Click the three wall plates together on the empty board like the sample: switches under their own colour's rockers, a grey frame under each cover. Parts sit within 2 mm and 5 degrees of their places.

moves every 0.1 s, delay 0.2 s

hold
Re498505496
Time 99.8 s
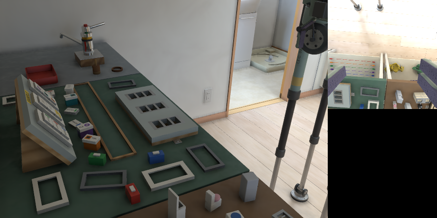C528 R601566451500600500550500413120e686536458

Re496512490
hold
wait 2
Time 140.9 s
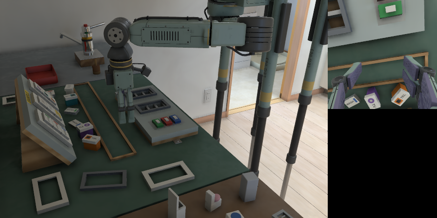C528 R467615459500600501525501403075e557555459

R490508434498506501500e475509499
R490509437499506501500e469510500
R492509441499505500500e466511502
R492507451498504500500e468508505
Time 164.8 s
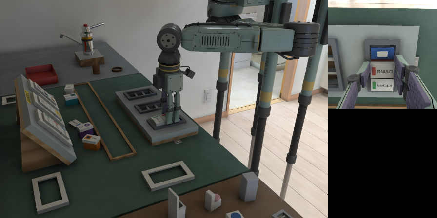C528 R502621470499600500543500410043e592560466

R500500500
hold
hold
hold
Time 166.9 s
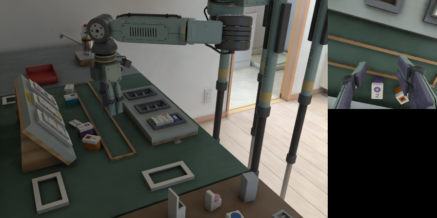C528 R452615473501600501564500424056e541554460

R454511502499494501500e456508515
R468508501499495501500
R482505500
R492502499500499501500
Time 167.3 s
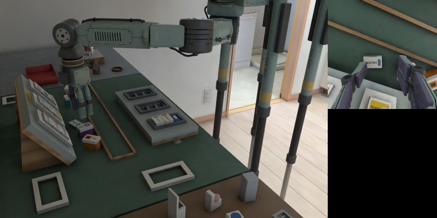C528 R428619474501600500573500432056e518557466

hold
R500500500
hold
hold
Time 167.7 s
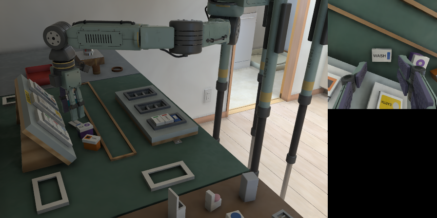C528 R423620474500600500575500434056e513559468

R500504501
R500510501
R500517501
R500522500
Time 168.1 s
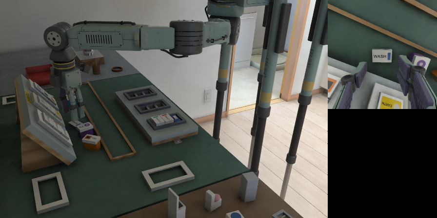C528 R423622475500600500575500434056e513559468

R500518500
R500512500500500500475
R500506500
R500503500
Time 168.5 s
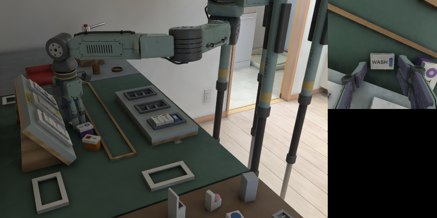C528 R423629475500600500575500434056e513563468

hold
hold
R504498502500505500500e503494499
R510494504500512500500
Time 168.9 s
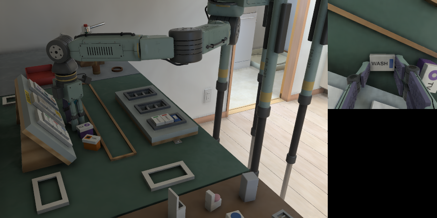C528 R423631475500600500575500434044e513564468

R519486507500523500500
R528480511500533500500
R535476512500541500500e532488489
R539474512500547499500e535487490
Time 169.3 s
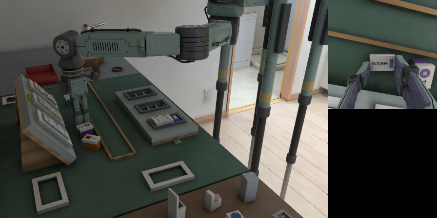C528 R429626477500600500555500416043e518562466

R542476511500550499500e536490491
R542482509501549499500e536496492
R542488506501549498500e536500493
R542493505500550499500e537505494
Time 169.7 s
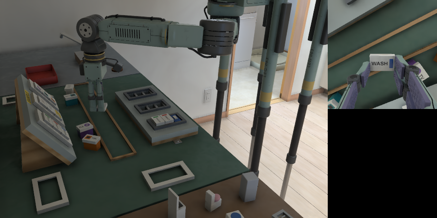C528 R447616482499600499488499401043e533557461

R541497503500549499500e537508495
R541500500500549499500e537509497
R541501498500549499500e538509499
R542500496500550499500e539512501
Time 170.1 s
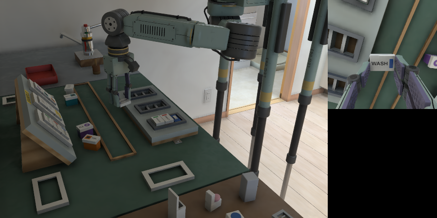C528 R465613484499600499423499436043e550559458

R541500494501550499500e540513503
R541501492501549499500e541515505
R541503491500549499500e541514508
R540504489499549499500e543499512
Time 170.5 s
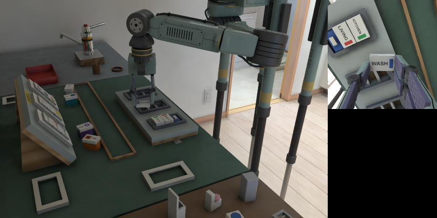C528 R483614482499600500400499507043e568564459

R539505486500548499500e544500514
R536505486500544500500e539508515
R530506488500536500500e532512514
R521505491500525499500e521508510
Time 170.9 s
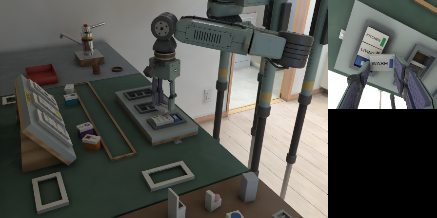C528 R501615477500600500430500571043e587566463

R511503495500514499500
R504501497500506500500
R501501499
hold
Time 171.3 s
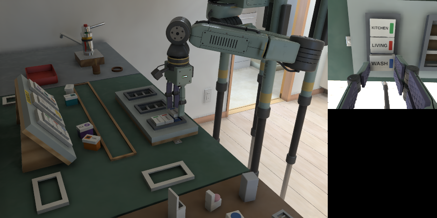C528 R509617473500600500456500590043e598571468

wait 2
R500500500500501500500
R500501500
R500502500
R500503500
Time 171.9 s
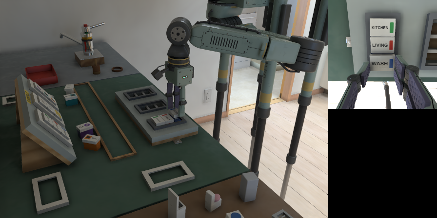C528 R509617473500600500458500591043e598571468

R500506500
R500507501
R500506500
R500504500
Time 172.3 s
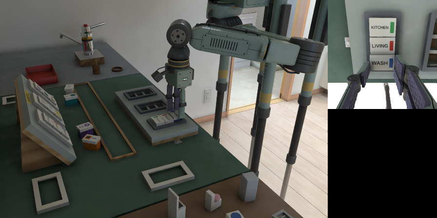C528 R509619473500600500458500591043e598572468

R500502500
hold
hold
R500499500
R500498499
